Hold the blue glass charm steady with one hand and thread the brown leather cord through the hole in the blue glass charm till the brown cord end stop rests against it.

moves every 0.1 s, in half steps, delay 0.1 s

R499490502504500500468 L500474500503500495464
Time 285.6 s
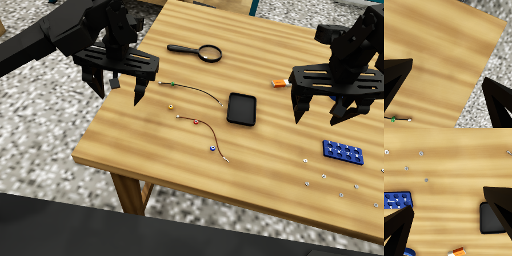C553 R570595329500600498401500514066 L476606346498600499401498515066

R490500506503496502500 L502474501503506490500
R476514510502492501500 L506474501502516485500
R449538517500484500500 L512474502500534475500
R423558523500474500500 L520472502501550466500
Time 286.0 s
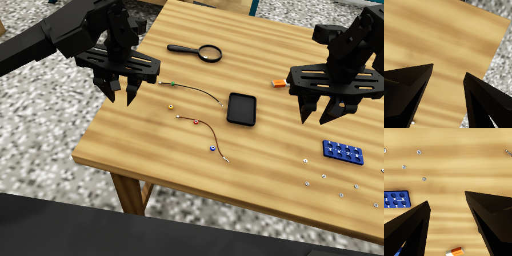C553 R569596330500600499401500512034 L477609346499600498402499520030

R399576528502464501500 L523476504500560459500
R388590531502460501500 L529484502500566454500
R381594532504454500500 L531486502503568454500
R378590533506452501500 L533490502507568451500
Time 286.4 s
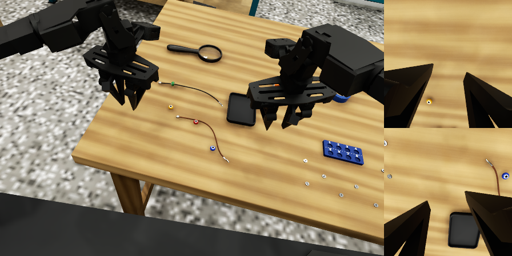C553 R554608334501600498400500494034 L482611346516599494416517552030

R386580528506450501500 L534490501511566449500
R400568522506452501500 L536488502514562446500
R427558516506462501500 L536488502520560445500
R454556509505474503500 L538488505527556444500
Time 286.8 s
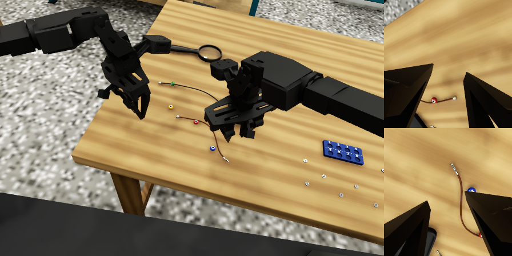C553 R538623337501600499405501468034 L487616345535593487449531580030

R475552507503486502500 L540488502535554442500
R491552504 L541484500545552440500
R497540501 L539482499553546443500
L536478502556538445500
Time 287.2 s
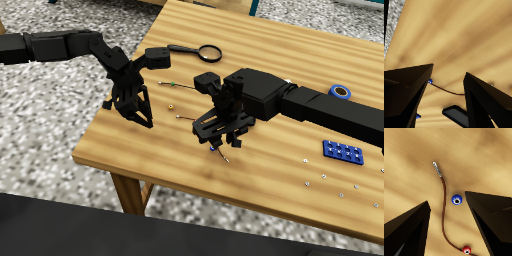C553 R534632338501600500408501461034 L493621345555582488487523596030

R497506501 L534486501546528455500
L536498497531516469500
L531500497515506481500
hold
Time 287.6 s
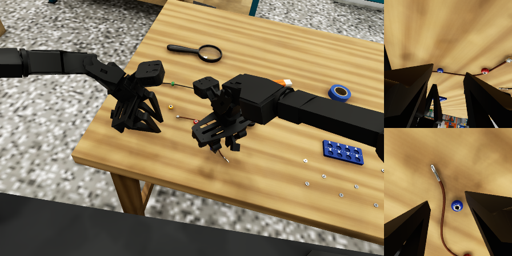C553 R534634338501600500408501461034 L498624346570571496505501600030

hold
hold
R499498502502498501482
R502506505501506503500
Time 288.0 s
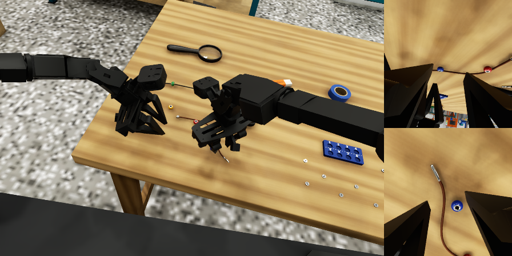C553 R534634338501600500408501461034 L499626346571570496505500600030

R505516507501514503500
R508526511503520504500
R512532511503522504500
R509530509503516504500
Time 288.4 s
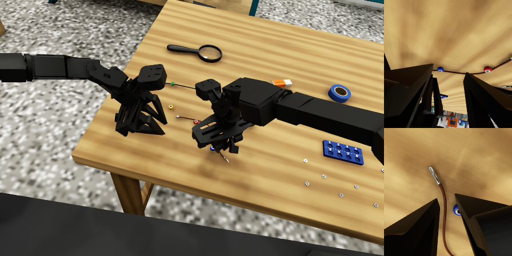C553 R535638338500600500406500467016 L499626346571570496505500600030

R506524506501512503500
R504520505
R503516504
R501518503
hold
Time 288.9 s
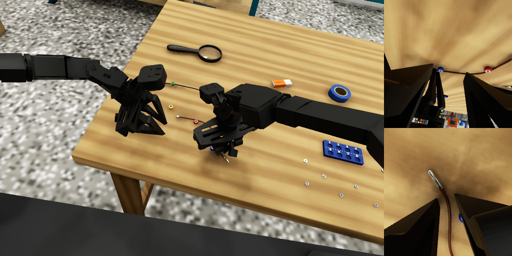C553 R535641339499600500404499472016 L499626346571570496505500600030

hold
R503510504
R503504504502502501484
hold
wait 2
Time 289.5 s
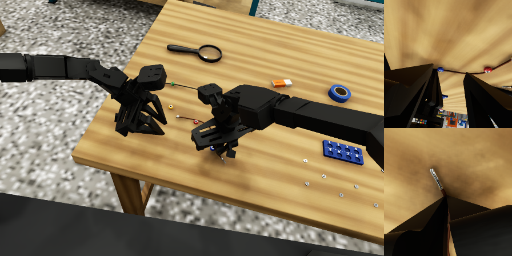C553 R534641338498600501404498471002 L499626346571570496505500600030

hold
hold
R505474516503502502500
R498448524504500505500
R495430538501502507500
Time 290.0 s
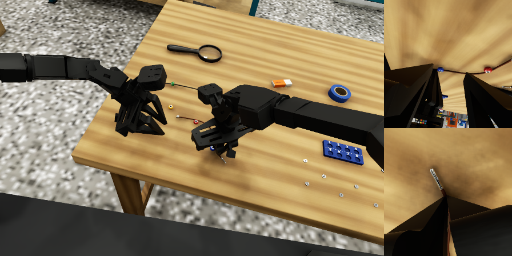C553 R534641338498600501404498471002 L499626346571570496505500600030

R490418554498502512500 L505484498
R489410569494504515500
R489412581490506517500
R483410587486508520500
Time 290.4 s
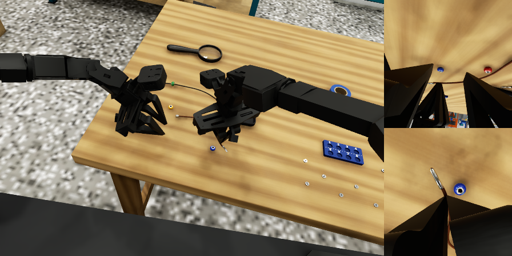C553 R533632344495600497404494472002 L499626346571570496505500600030

R472404587484508528500 L508484498
R449394579478510538500 L522486494
R430388571474510550500 L540488490
R430386559474506563500 L572486483502502497500
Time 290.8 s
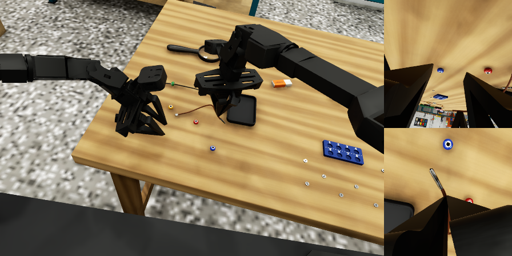C553 R530620356482598487405480478002 L499627346571571496505500600030

R444386547478502572500 L596482476502502497500
R476386535484498581500 L602486474
R501386526491496585500 L594490475
R519398524495498587500 L575496485
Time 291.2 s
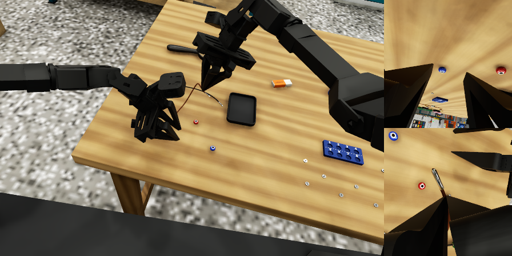C553 R520605363450582473417446486002 L510629343570572496505501600030

R524410523496498585500 L559498494
R523422520498496586500 L546498500
R519426515502496586500 L536496504
R515428511510496584500 L529488502
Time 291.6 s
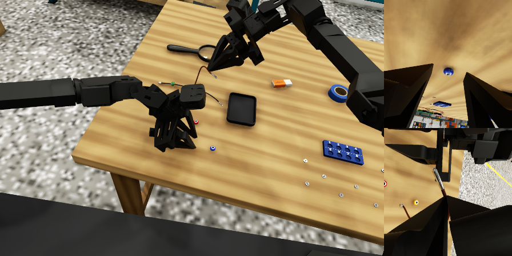C553 R523593367420552469450414487002 L519634342569572496506501600030

R512432507515498580500
R510444503517498567500
R507456499515500552500
R505468498511500534500
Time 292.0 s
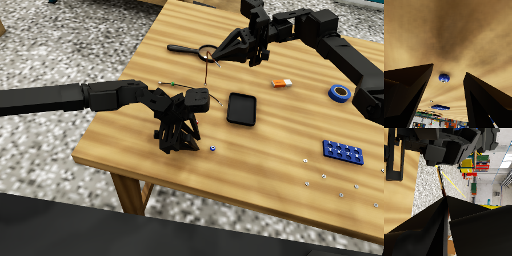C553 R525584369406516469490402481002 L521636342569572496506500600030

hold
hold
hold
hold
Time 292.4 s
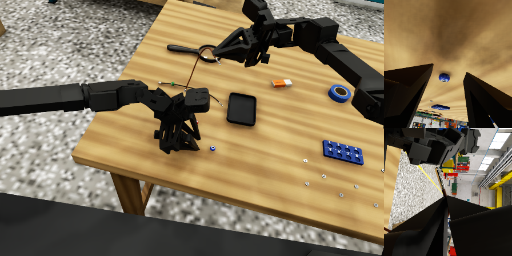C553 R525582369405505469502403477002 L521636342569572496506500600030

hold
hold
hold
hold
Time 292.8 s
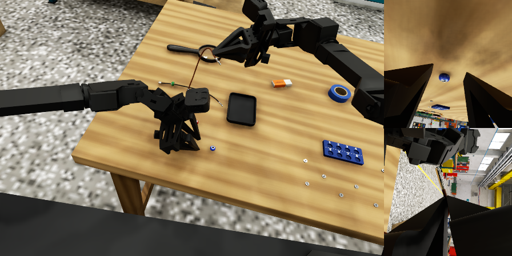C553 R525582369405505469503403477002 L521636342569572496506500600030

hold
hold
hold
hold
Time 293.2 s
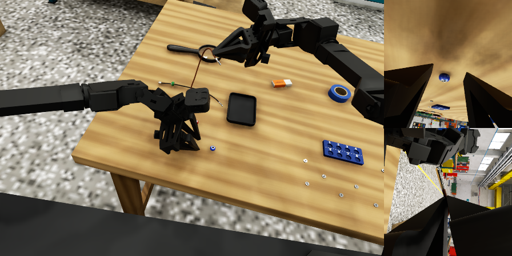C553 R525582369405505469503403477002 L521636342569572496506500600030

hold
hold
hold
hold
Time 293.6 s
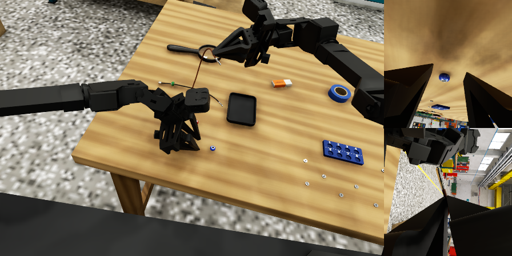C553 R525582369405505470503403477002 L521636342569572496506500600030

hold
hold
hold
hold
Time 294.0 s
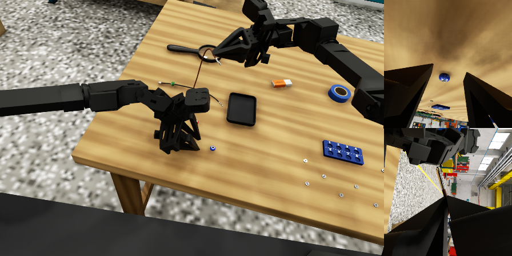C553 R525582369405505470503403477002 L521636342569572496506500600030

hold
hold
hold
hold
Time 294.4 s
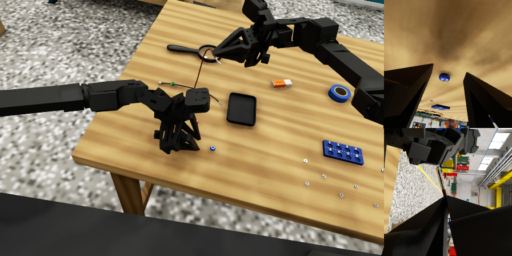C553 R525582369405505470503403477002 L521636342569572496506500600030

hold
hold
L525468496502500488497
L538468494502500480497
L554466494504500472500
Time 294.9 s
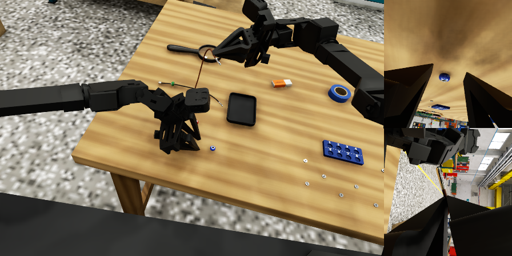C553 R526582369405505470503403477002 L521636342570572496506500600027

L564464492504502468500
L559468492504500472500
L548474492503500479500
L535482495
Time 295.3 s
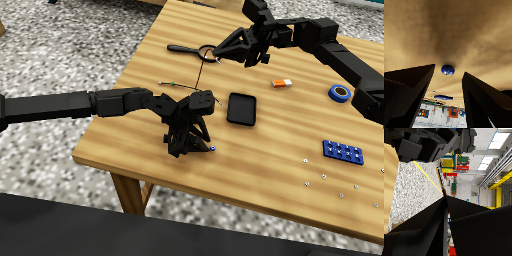C553 R526582369405505470503403477002 L528637342577564496506499600027

L527484497
L522480498
hold
hold
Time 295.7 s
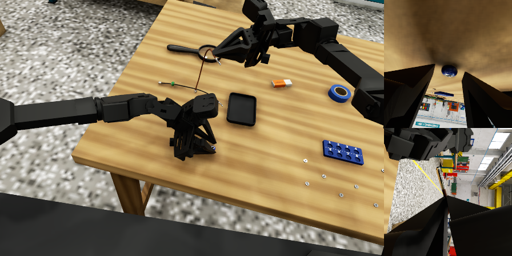C553 R526582369405505470503403477002 L531638342579561497505499600027

hold
L505466491
L500452488502502492500
L498450487
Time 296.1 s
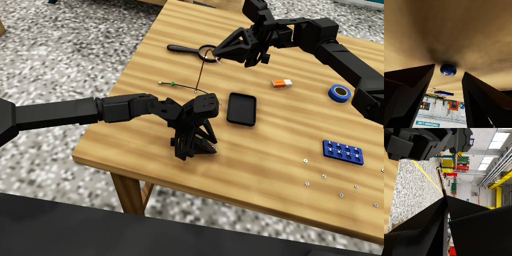C553 R526582369405505470503403477002 L532638342580560497505499600027

L498450487504502493482
hold
L505448496
hold
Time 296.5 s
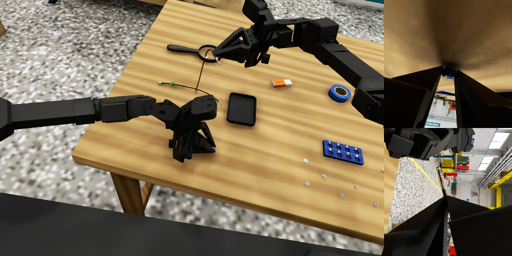C553 R526582369405505470503403477002 L531638341580560497505499600013

L505448498505502491494
hold
hold
L508426498
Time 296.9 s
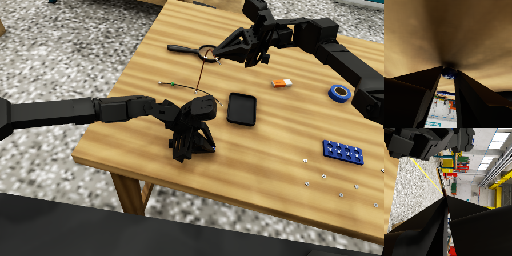C553 R526582369405505470503403477002 L531638341580560497506498600013

L507404499502500492500
L500380504498498492500
L486356513492496489500
L458336527481492485500
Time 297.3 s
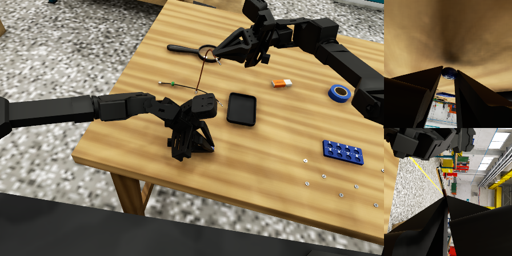C553 R526582369405505470503403478002 L530636340578562495505500600013

L424336542467488486500
L392346554454484488500
R500484500 L375350558447482488500
R486476497508504507500 L371352549444482489500
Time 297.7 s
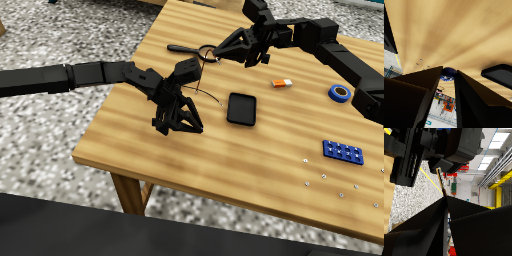C553 R526582369405505470503403478002 L519619344580559488500520598013

R466470495512506507500 L373356539442484488500
R440466492515512511500 L376358529440484489500
R418460486518514513500 L377360527437484490500
R407456482520516514500 L379362531437484490500
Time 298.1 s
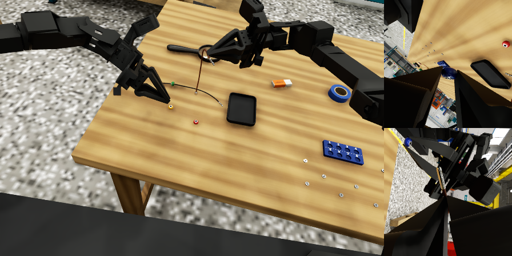C553 R521583370403503474504403475002 L499603351582552477492551586013

R404456483522516514500 L392370529435484489500
R405458486522518514500 L439396514431484491500
R406460488522518514500 L491424492429484492500
R407460489520520514500 L533444475438488493500
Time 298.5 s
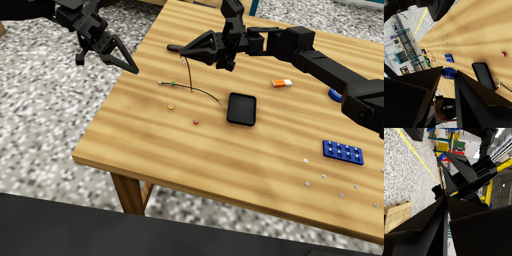C553 R506583369401499483506406467002 L484590356586540468485579559013

R409458490519518515500 L552456469452490491500
R417456488519518515500 L552468472472494493500
R428456485517516514500 L545472477
R453462478
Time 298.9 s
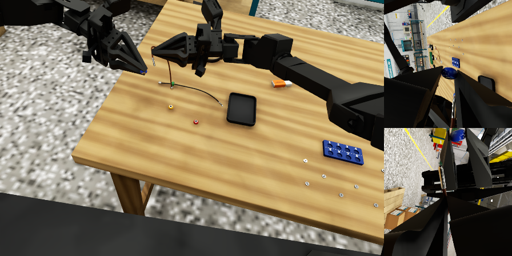C553 R492583368400495493507409460002 L490588352588531464482592535013

R478462474511506509500 L517472494
R495460476
hold
R503460486
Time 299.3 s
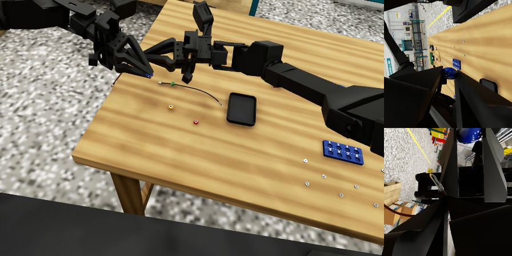C553 R488583366400493496508410457002 L493588351588530464482592534013

hold
hold
R501458489
hold
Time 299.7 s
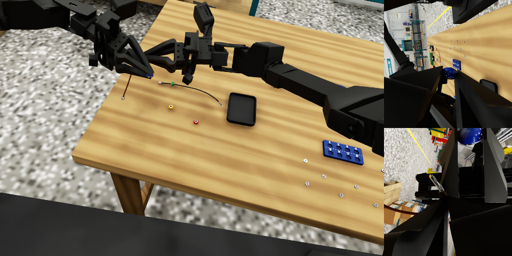C553 R488584366400493496508410458002 L493588351588530463482592534013

hold
hold
hold
hold
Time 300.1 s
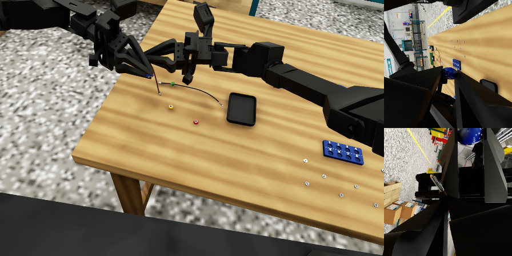C553 R488584366400493496508410458002 L493588351588530463482592534013

hold
hold
hold
hold
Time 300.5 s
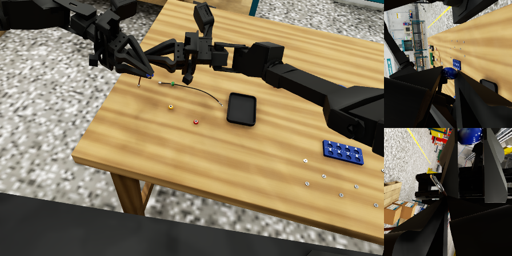C553 R488584366400493496508410458002 L493588351588530463482592534013

hold
hold
hold
hold
